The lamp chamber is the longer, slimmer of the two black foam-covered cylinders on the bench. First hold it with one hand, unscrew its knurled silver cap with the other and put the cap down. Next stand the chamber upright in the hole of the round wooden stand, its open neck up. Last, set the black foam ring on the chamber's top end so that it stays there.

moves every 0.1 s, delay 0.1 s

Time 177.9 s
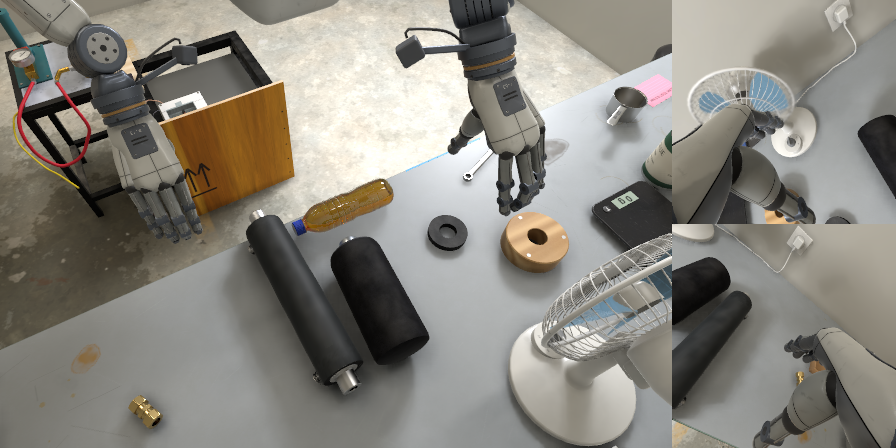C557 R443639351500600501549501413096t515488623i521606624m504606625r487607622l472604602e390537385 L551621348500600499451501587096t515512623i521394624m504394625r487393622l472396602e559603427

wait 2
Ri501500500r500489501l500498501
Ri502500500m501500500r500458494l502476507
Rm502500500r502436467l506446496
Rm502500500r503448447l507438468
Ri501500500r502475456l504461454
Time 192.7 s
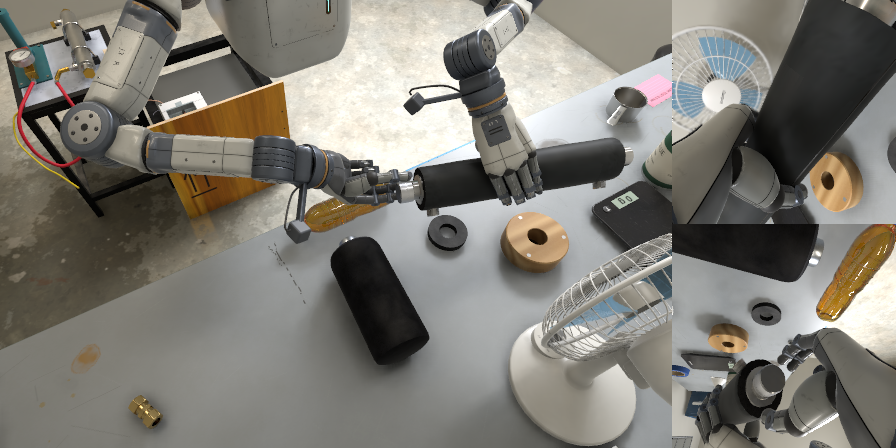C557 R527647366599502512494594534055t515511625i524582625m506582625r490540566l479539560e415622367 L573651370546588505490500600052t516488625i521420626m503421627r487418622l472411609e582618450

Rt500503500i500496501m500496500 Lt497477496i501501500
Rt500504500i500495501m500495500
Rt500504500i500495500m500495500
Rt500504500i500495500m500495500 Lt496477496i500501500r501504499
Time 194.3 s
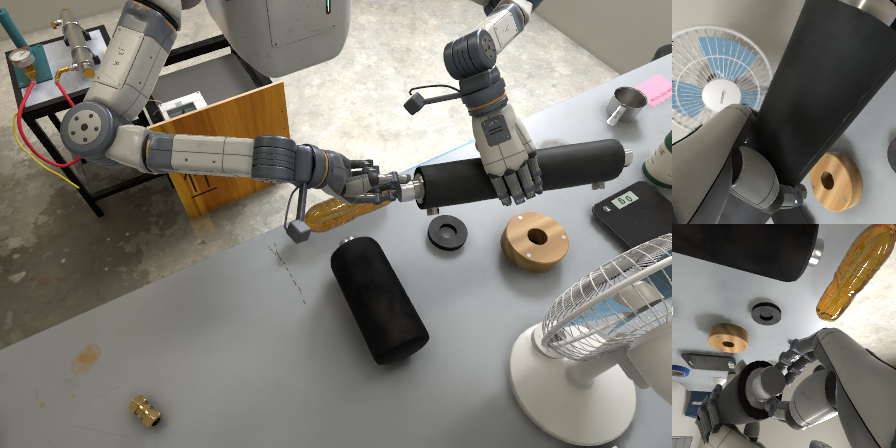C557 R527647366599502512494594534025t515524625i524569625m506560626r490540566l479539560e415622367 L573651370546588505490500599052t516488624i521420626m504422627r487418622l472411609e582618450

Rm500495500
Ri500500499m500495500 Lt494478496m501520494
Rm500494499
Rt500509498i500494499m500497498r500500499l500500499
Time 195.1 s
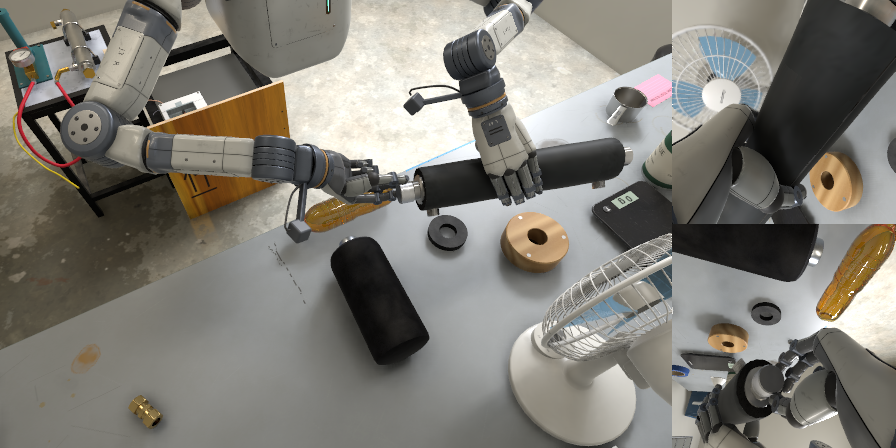C557 R527647366599502513494594534012t514532623i524568625m506549622r490540564l479539557e415622367 L573651370546588505490500599052t515488624i521419626m504422627r487418622l472411609e582618450

Ri499490498m500499500
Ri499489498r500500497
Rt503508498m500498500r500500497l500500498
hold
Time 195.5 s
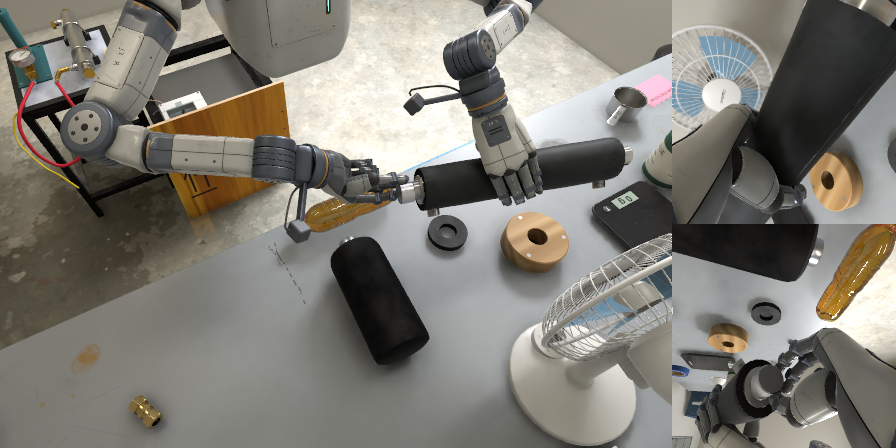C557 R527647366599502513494594534011t514531623i524567626m506548622r490540561l479539555e415622367 L573651370546588505489500599052t515488624i521419626m504422627r487418622l472411609e582618450

Rt503510498i498490497r500501497l500500498
hold
hold
Rt504510497i499489497m500499500r500501499l500501499
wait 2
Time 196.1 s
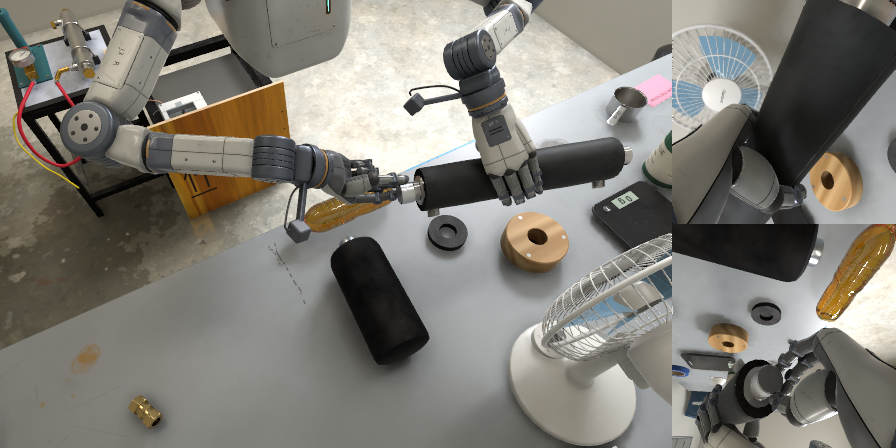C557 R527647366599502512494594534009t514532624i524566625m506547622r490541557l479540552e415622367 L573651370546588505489500599052t515488624i521419626m504422627r487419622l472411609e582618450

Ri498488497m500499500r499501499l500501499
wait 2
Rt504510498r500502499l500501500
hold
Lt493478496m501520493r501504500
Rt504513496i498487496m500499499
Rt504514496m500498499
Rt504517495i498485496m499497499
Ri498485495
Ri498484495m500498499
Rt504516494i498484494m500496498
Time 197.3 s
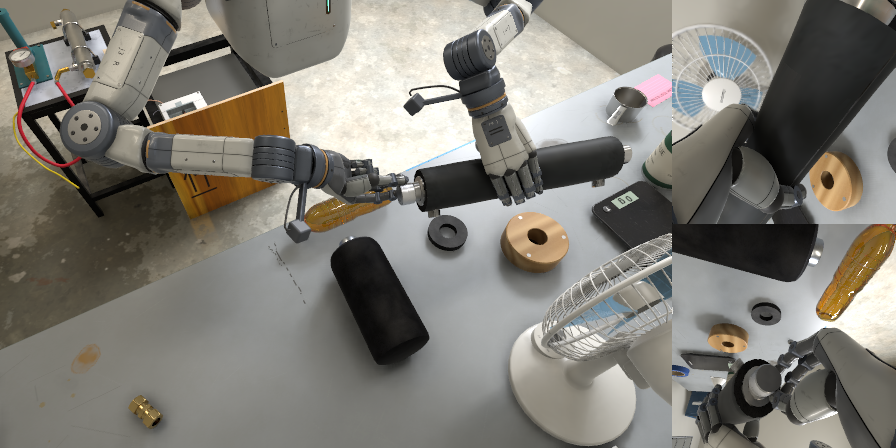C557 R527647366599502512494594534003t515535623i524564626m505544622r490543556l478542551e415622367 L573651370546588505489500599052t515488624i521419626m504422627r488419622l472411609e582618450

Rt505519493i497483494m500495497
Rt505522491i497481493m499494496
Rt501508497i499497499m500497498
Rt497490503i502510503m501508502r500499502l500500501 Lt491478496i501503500r500503500
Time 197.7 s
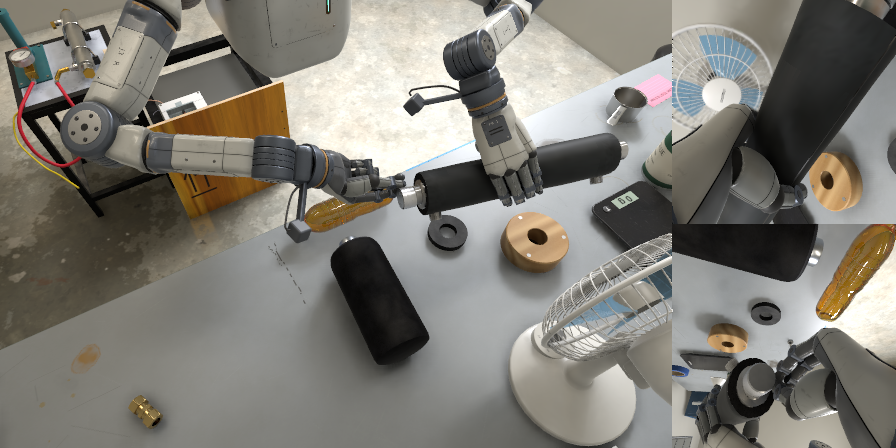C557 R527647366599502513494594534000t518546620i522553622m505540620r490543556l478542551e415622367 L573651370546589505489500599052t516488624i521418626m504422627r488420622l472411609e582618450

Rt497477504i502520503m501526504r500498504l501498503
Rt497470505i502530503m502536505r500496505l501498506
Rt498470502i502536499m501534504r500498506l500499503
Ri500530497m499521501r500500504l500500502
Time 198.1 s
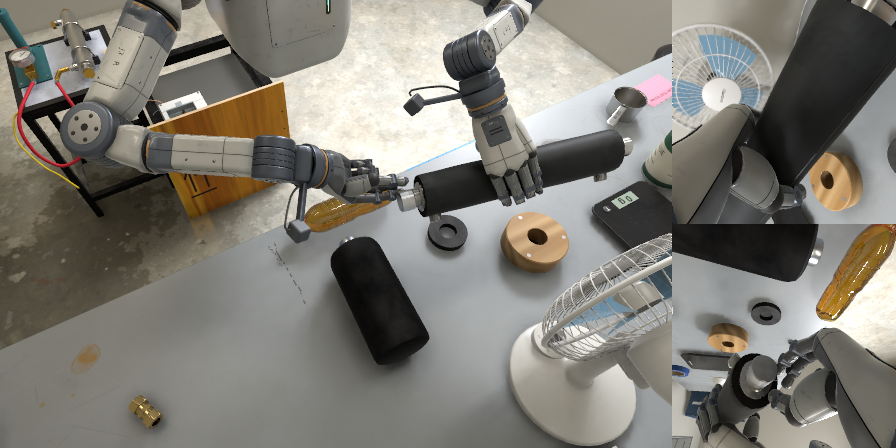C557 R527647366599502512494594534024t516528624i524571626m507563624r490541559l478540554e415622367 L573651370546588505489500599052t515487624i522419626m504422627r488420622l472411609e582618450

Ri499517497m499510500r500501503l500500502
Ri499495501r500500502
Ri500486502r500500502 Lt498478497i499500500
Rr500500502l500500502
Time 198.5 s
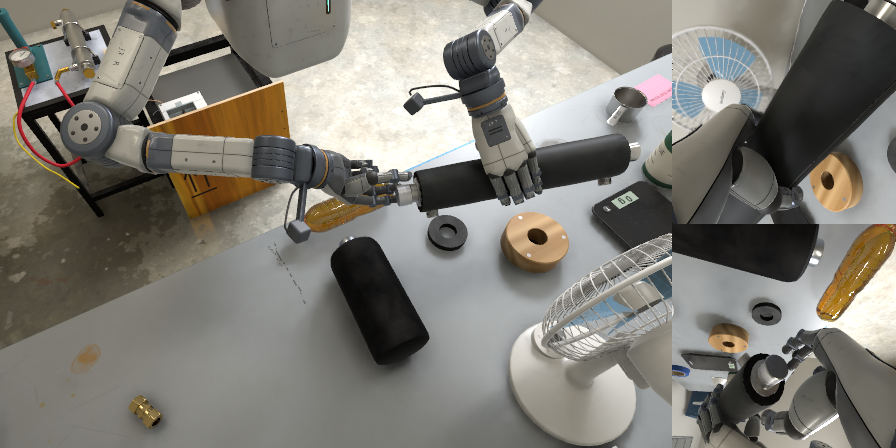C557 R527647366599502512494594533064t515510624i524595624m506584625r490540564l478540557e415622367 L573651370546588505490500600052t511488624i522420626m505422627r488419623l472411609e582618450

hold
Ri500498500l501500501 Lt499477497i500501500
Rl501499501
hold
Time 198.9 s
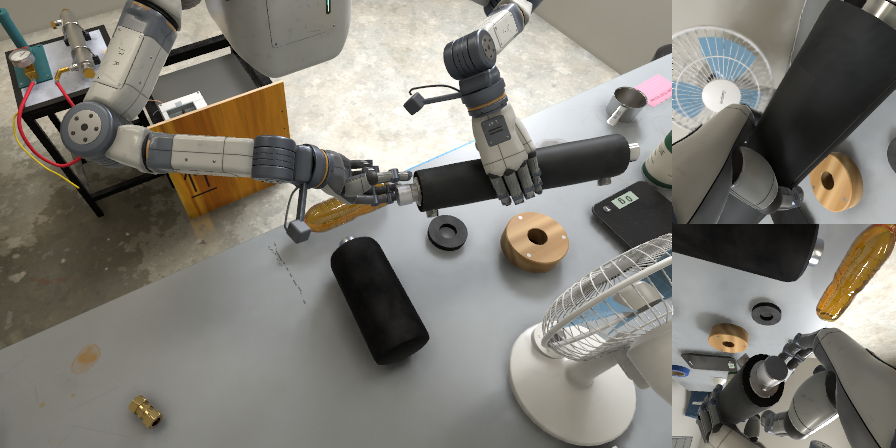C557 R527647366599502512494594534060t515509624i524585625m506584625r490541566l478540559e415622367 L573651370546588505490500600052t512488624i521420626m505422627r488419623l472411609e582618450

Lt500477497
R500503499500500498500t500504500i500498500m500499500
R501509496501499495500t500508500i499496500m500497500r500500498l500500498
R501513495502498493500t500503500i500498500m500499500r500499500l500500499
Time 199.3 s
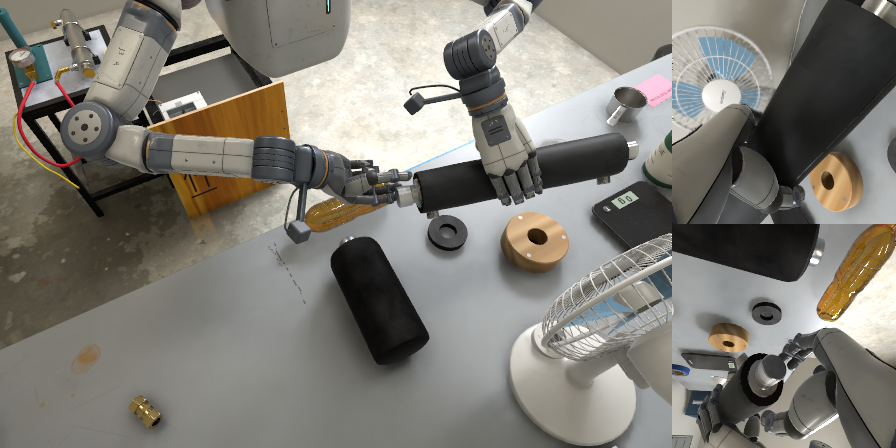C557 R527648366599501512495594533059t515510624i524585625m506584625r490540566l479539560e415622368 L573651370546588505490500600052t514488624i522420626m505422627r488419623l472411609e582618450

R501512495501498492500t500499500l500500501
R501509496500499494500r500500501l500500501
hold
hold
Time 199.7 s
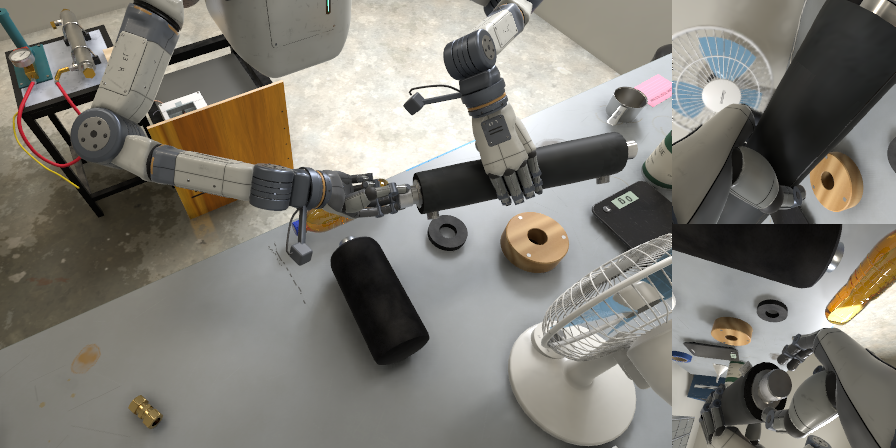C557 R527652364598490515504594535055t515513624i524582625m506583625r490540566l479539560e416627370 L573651370546588505490500600052t514488625i522420626m505422627r488419623l472411609e582618450

hold
R499500500t500506500i500495500m500495500
Lt500477497m500520493
Ri500495500m500495500
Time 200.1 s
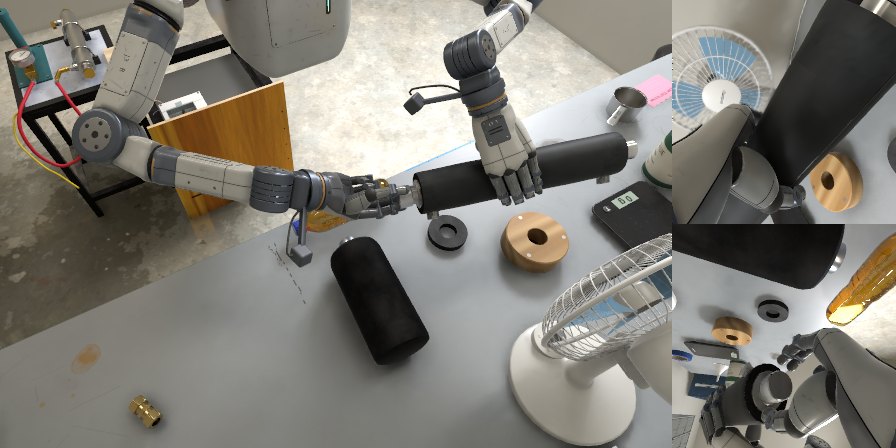C557 R527652364598490515504594535048t515516624i524579625m506579625r490540566l478539560e416627370 L573651370546588505490500600052t514488625i522420626m505422627r488419623l472411609e582618450

Rt500504500i500495500m500495500
Ri500495500m500495500
Rt500503500i500495500m500495500
Rt500503500i500496500m500495500
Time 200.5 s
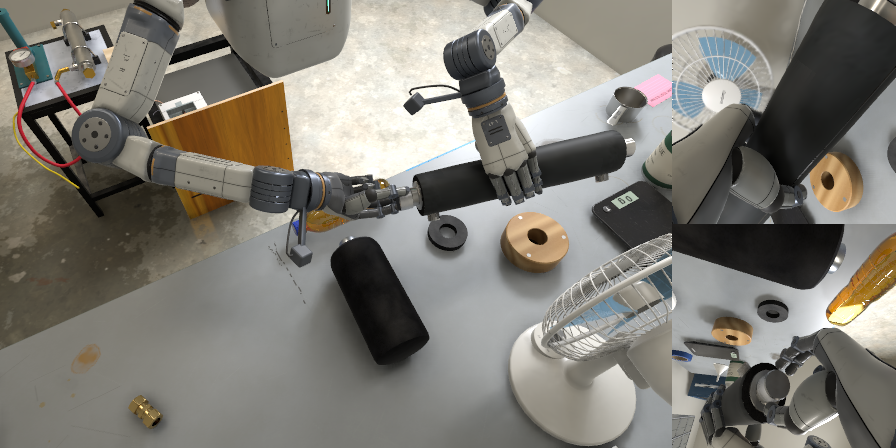C557 R527652364598490515504594535039t515519624i524573625m506573625r490540566l478539560e416627371 L573651370546588505490500600052t516488625i522420626m504423627r488420623l472411609e582618450

Rt500503500i500496500m500495500
Rt500503500i500496500m500495500
Rt500503500i500496500m500495500
Rt499503500i500496500m500495500
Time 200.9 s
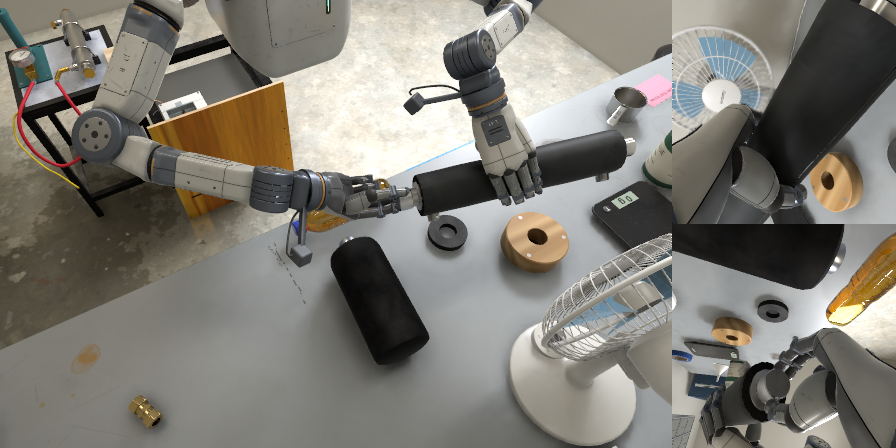C557 R527652364598490515504594535031t516522624i524569625m506568625r490540566l478539560e416627371 L573651370547588505490500600052t516488625i522420626m504423627r488420623l472411609e582618450

Rt500499500i500498500m500495500 Lt497477496
Ri500501500m500495500
Rt500499500m500495500
Rm500495500
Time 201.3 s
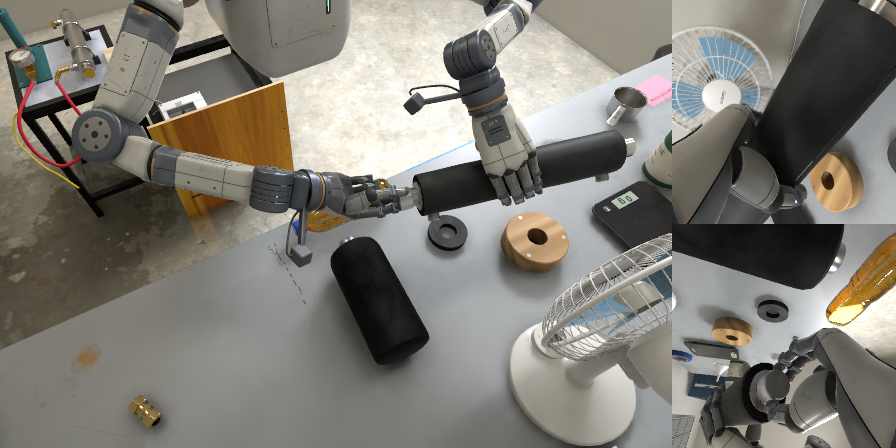C557 R527652364598490515504594535029t515521624i524568625m506562625r490540566l478539560e416627371 L573651370547588505490500600052t516488625i522420626m504423627r488420623l472411609e582618450

Rt500506499i499497499m500499499
Rt501514498i499493499m500496498r500500497l500501498
Rt501516497i499493499m500496497l501500497
Ri499493498m499494497r500500497l501501497
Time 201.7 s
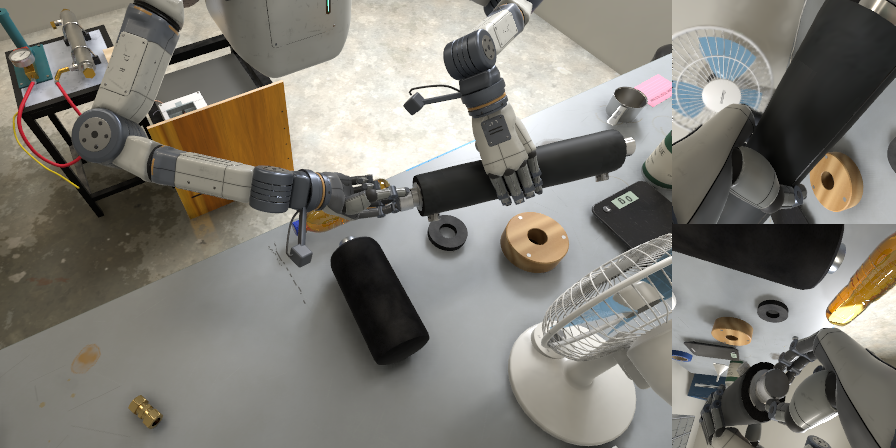C557 R527652364598490515504594535025t516524624i524568625m507561625r490540564l478540558e416627371 L573651370547588505490500600052t516488625i522420626m504423627r488420623l472411609e582618450

Rt501515496i499490497m499493496r500500497l501501498
Rt501518495i498489497m499492497r500500497l501500498
Rm500494497r500500497l500500498
Rt501519495i498487497m500493498r500500497l500500498
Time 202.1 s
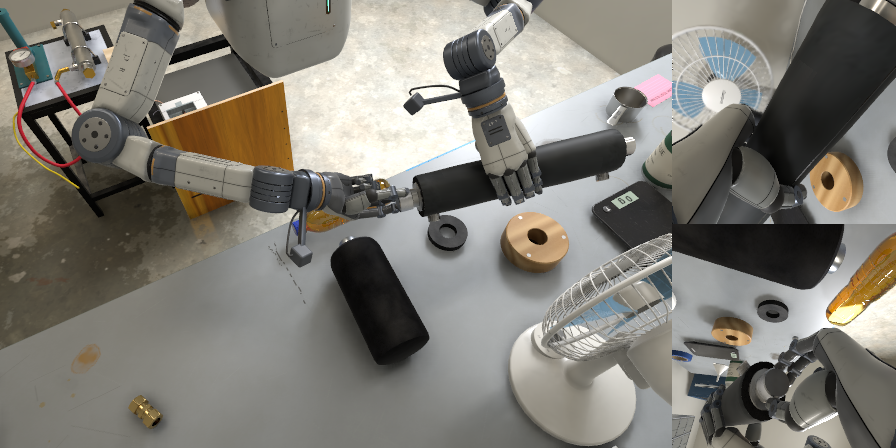C557 R527652364598490515504594535023t515525624i524568625m505559624r490540561l479540555e416627370 L573651370547588505490500600052t516488625i522420626m504423627r488420623l472411609e582618450

Rl500500498
Rr500501497l500501498
hold
Lt496477497
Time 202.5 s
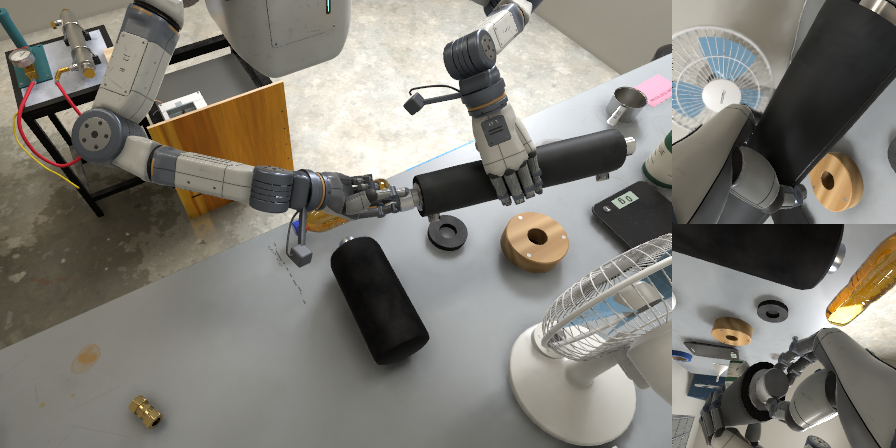C557 R527652364598490515504594535023t515525624i524567625m506558624r490540558l479541553e416627371 L573651370547588505490500600052t516488625i522420626m504423627r488420623l472411609e582618450

Rr499501499l500501498
hold
hold
Rr500502499
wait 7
Rm500495498
Lt495477496
hold
hold
hold
Rt500515496i499490497m500496498
Rt500505499i499497499m500499499
Rt500499500i500501500m500501500
Rt500497500i500503500m500503500
Rt500495500i500505500m500505500
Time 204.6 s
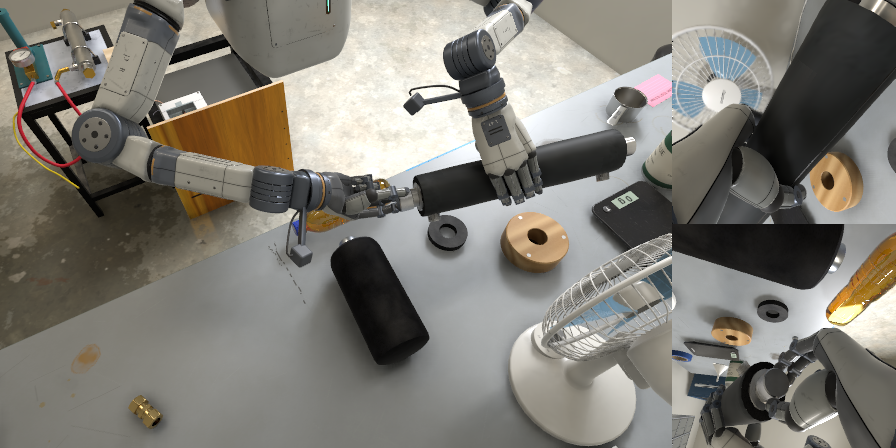C557 R527652364598490515504594535026t515523624i524569626m506559624r490543556l478542551e416627370 L573651370547588505490500599052t515488625i522420626m504422627r488420623l472411609e582618450

Rt500487500i500513500m500517501r500498504l500498504
Rt500491500i500510500m500519500l500499503
Rt500495500i500506500m501517500r500498507l501498506
Rm501506500r500500504l501499503
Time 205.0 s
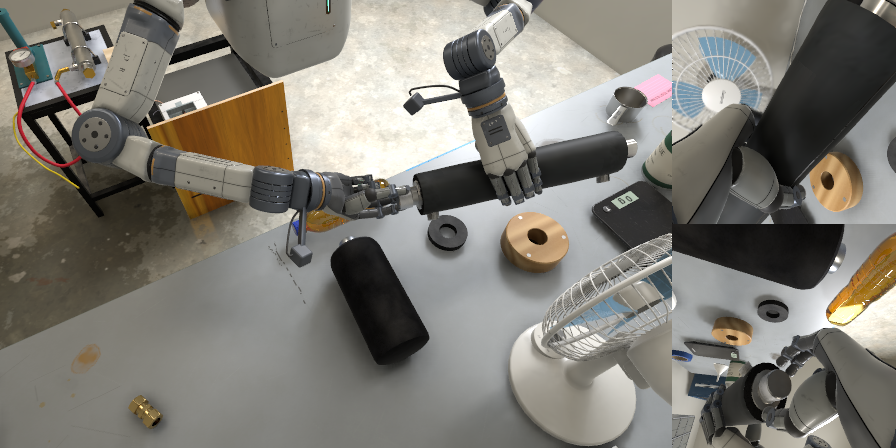C557 R527652364598490515504594535050t515513624i524580626m506577625r490541559l478540554e416627370 L573651370546588505490500600052t514488625i522420626m504422627r488419623l472411609e582618450

Rt500501500i500499500r500500504l500500502
Rr500500502l500500502
R500501498r500500502l501499502
R500502495r500500502l501499503
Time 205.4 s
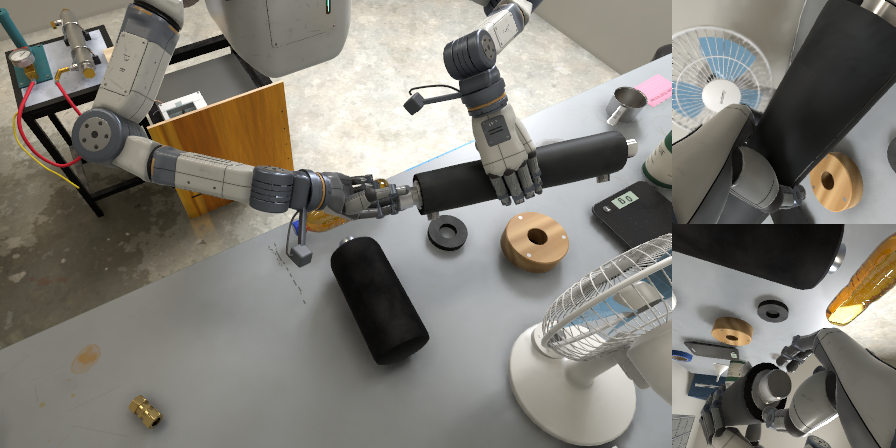C557 R527652364598490515504594535051t515514624i524579626m507580625r490541564l478540557e416627371 L573651370546588505490500600052t514488625i522420626m504422627r488419623l472411609e582618450

hold
Rr500499501
Lt498477497r499503500
hold
Rt500505500i500495500m500495500
hold
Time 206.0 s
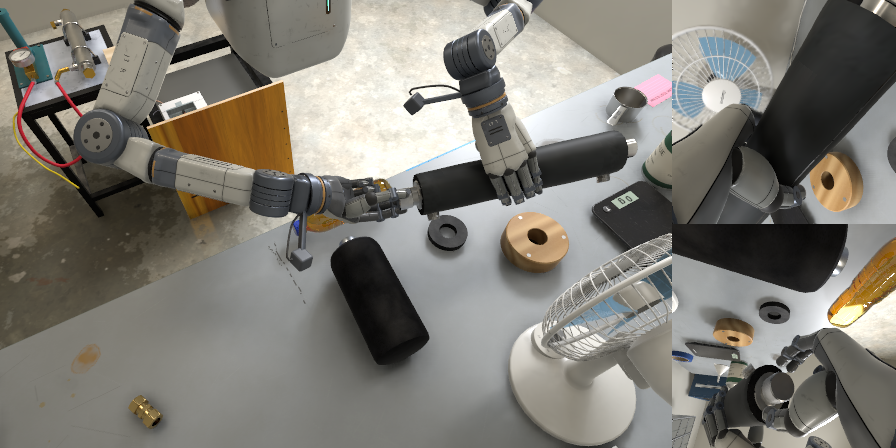C557 R527653363598490515504594535050t515514624i524579626m507580625r490540566l479539559e416627370 L573651370546588505490500600052t514488625i522420626m504422627r487419623l472411609e582618450

Rt500505500i500494500m500495500
Rt500504500i500494500m500495500
Rt500504500i500494500m500496500
Ri500494500m500496500
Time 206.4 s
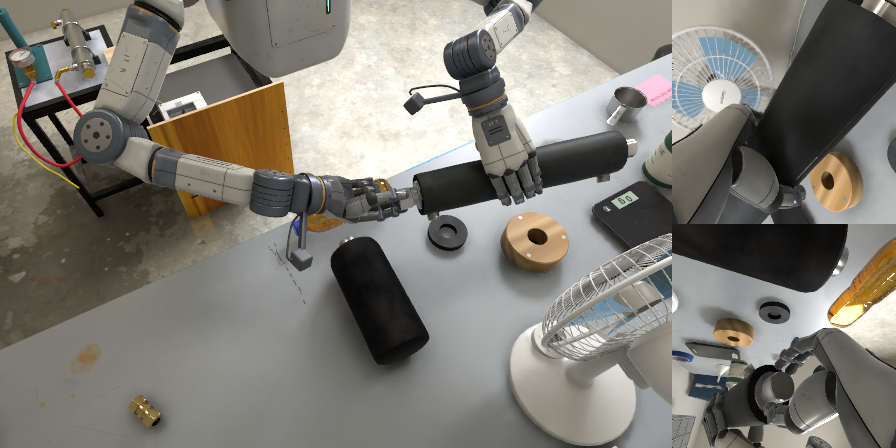C557 R527653363598490515504594535039t515519624i524573626m507574625r490540566l479539559e416627370 L573651370546588505490500600052t514488625i522420626m504422627r487419623l472411609e582618450

Rt500504500i500494500m500496500 Lm501521492
Rt500504500i500494500m500496500
Rt500499500i499499499m500496500
Rm500496500
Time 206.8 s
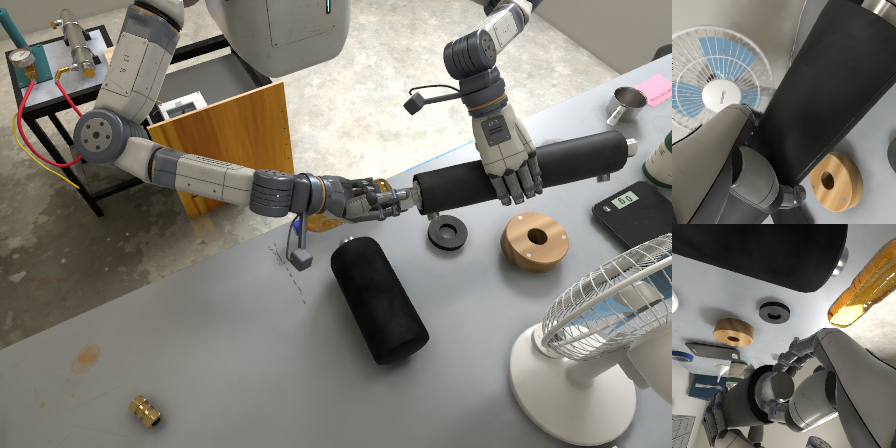C557 R527653363598490515504594535030t515522625i524566626m506568625r490540566l479539559e416627370 L573651370547588505490500600052t514488625i522420626m504423627r487419623l472411609e582618450

Rm500495500
Rt501509499i500495500m500499500
Rt502520495i499490498m499495497r500500498l500501498
Rt502529492i499487497m499491496r500500497l501500497
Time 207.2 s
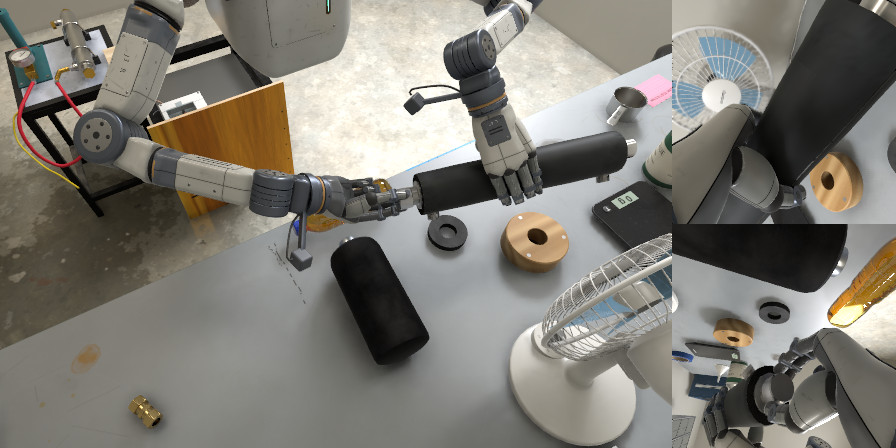C557 R527653363598490515504594535029t515521624i524566625m507566626r490540566l479539559e416627370 L573651370546588505490500599052t514488625i522420626m505423627r487419623l472411609e582618450

Rt502523494
Rt502520495i498488497m500491497r500500497l501500497
Rr500500497
Rm500492497l500500498
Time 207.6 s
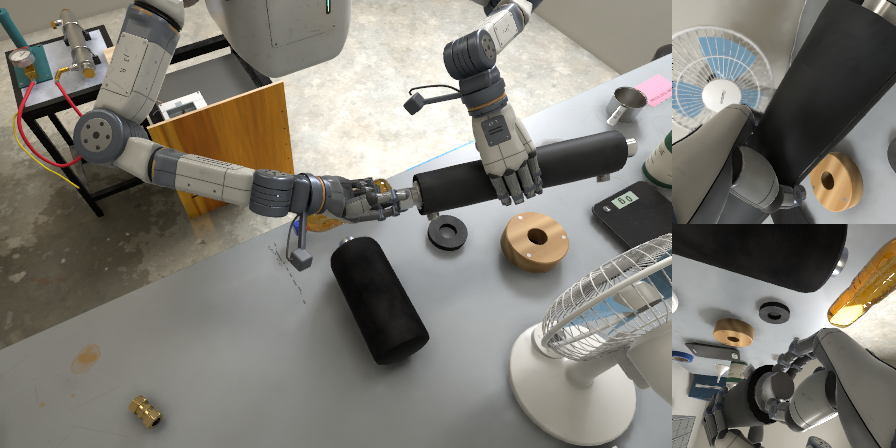C557 R527653363598490515504594535027t515523624i524565626m506566625r490540562l479539556e416627370 L573651370547588505490500600052t514488625i522420626m505423627r487419623l472411609e582618450

Rr500500497l500500498
R500499500498500499500
R500500500487501498500i499488496r500501497l500501498
R499501500476503497500
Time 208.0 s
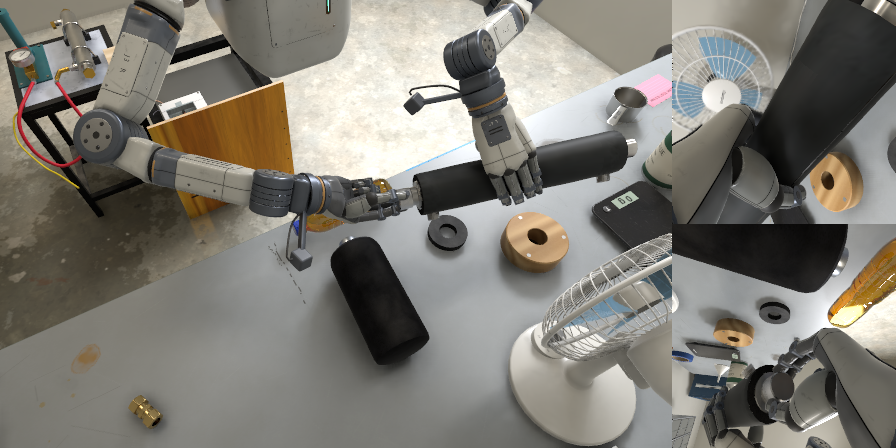C557 R527653362598490515504594534027t515523624i523565626m506566625r490540559l479539554e416627370 L573651370546588505490500600052t514488625i522420626m505423627r487419623l472411609e582618450

R499500500470503496500e490491500
R499500500468503495500t497524493i498486496m500493497r499501499l500501499 Lr501504500
R500499500468503495500t495528491i498484495m500492497e493512513
R500499501465503495500t493529490i497483494m500491496r500501499l500501499e496530527 L500498501501500500500
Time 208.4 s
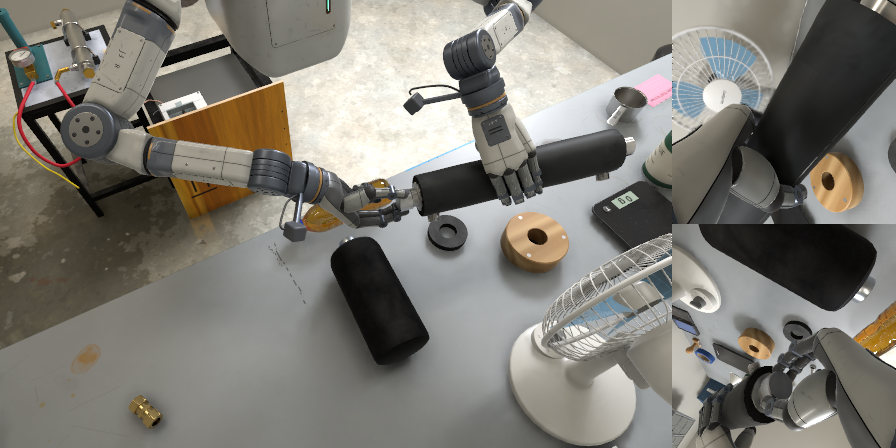C557 R527653362598490515512598488026t522524624i524566626m505564624r490541557l479541552e411627373 L573651370547588504490500600052t516488625i522420626m505423626r487420623l472411609e582618450

R500499500462504495500t492528490r500501499l500501499e499541539
R500500499460504494500e503544550 L499497500
R500500499455505493500
R499501499450506493500
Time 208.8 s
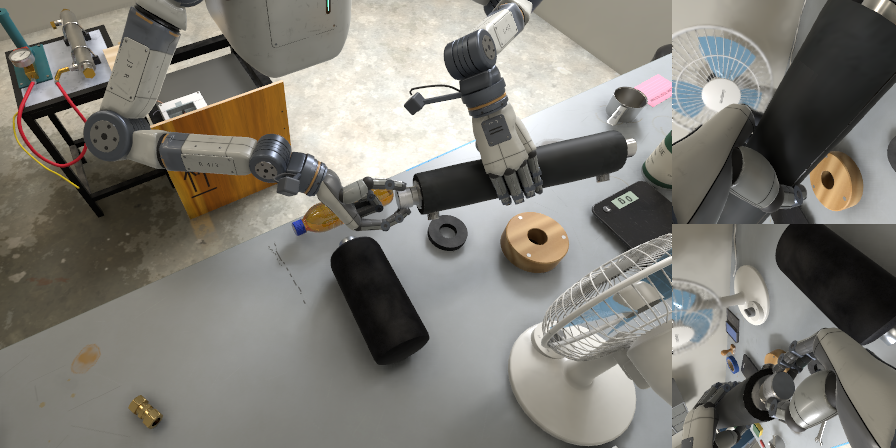C557 R528652362598489516518579442026t514525624i524565625m505566625r490542556l478542551e411640386 L573651370547588505490500600052t515488625i522420626m505423626r488420623l472411609e582618451

R499501499448507493500t502527491m501487494r500501499
R500501499448507493500
R500502500448506493500
R500502501448506493500
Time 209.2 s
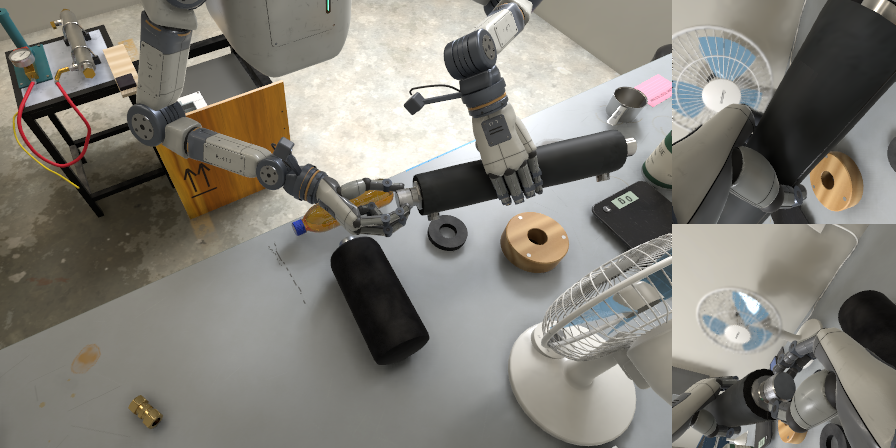C557 R527652362598489516516504401026t512525624i524565625m506567625r490543556l478542551e422655416 L573651370546588505490500599052t515488625i522420626m505423626r488420623l472411609e582618450

R499502501448506493500
R500501501449506492500t504527491m500487495e536505492
R500500501449506492500e526501470
R500498500448506492500
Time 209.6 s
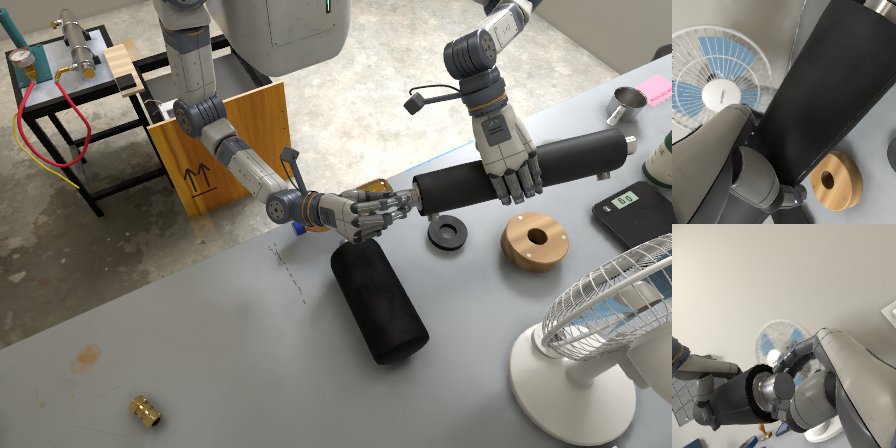C557 R527653362598490516507439421026t513525624i524565625m506566625r490543556l478542551e435658418 L573651370547588505490499599052t515488625i522420626m505423626r488420623l472411609e582618450

R499498499448505492500
R500499500448505493500
R500499500448505493500
R500499499448505493500
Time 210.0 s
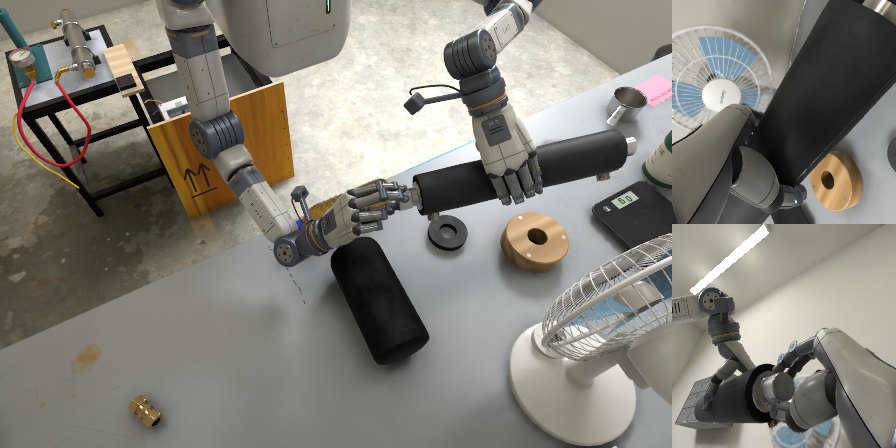C557 R527653363598490515490401498026t514524624i524565625m506566625r490543556l478542551e448653396 L573651370547588505490500599052t515488625i522420626m505423626r488420623l472411609e582618450

R500499499448505493500
R500499499448505493500
R500499499447506493500
R500500499447506494500t504528491i497483494e490493487
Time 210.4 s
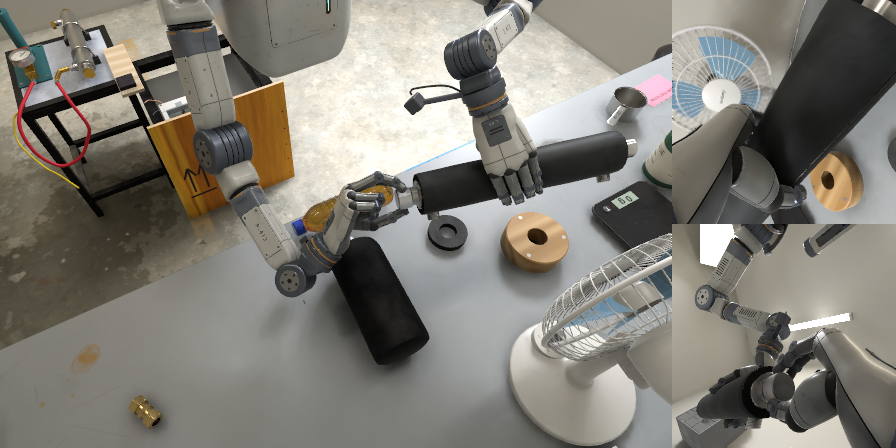C557 R527652363598489515482423562026t514524624i524565625m506566625r490543556l478542551e451647385 L573651370546588505490500600052t515488625i522420626m505423626r488420623l472411609e582618450

R500500499447506494500
R500500498448506493500
R500500499449506493500
R499500500448506493500
